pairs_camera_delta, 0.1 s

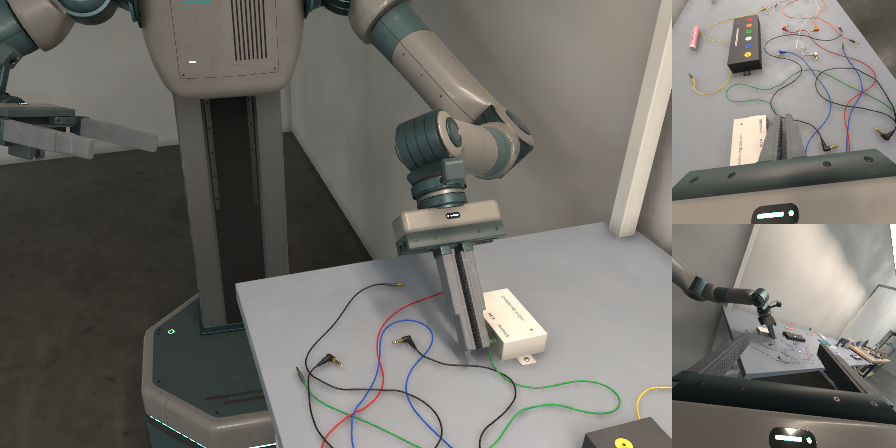R -281 -103 875, 94 23 -26, -30 16 -94, 128. L 167 141 825, 18 96 -21, -96 13 -24, 8. Camera 564, 0 -86 -50

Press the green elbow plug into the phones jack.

R: position x=+1 y=+0 z=+0 rotation rx=-0.1 ry=-0.1 rz=+0.1 | L: position x=+10 y=-1 z=+2 rotation rx=+0.2 ry=-0.3 rz=-0.9 grip=+2
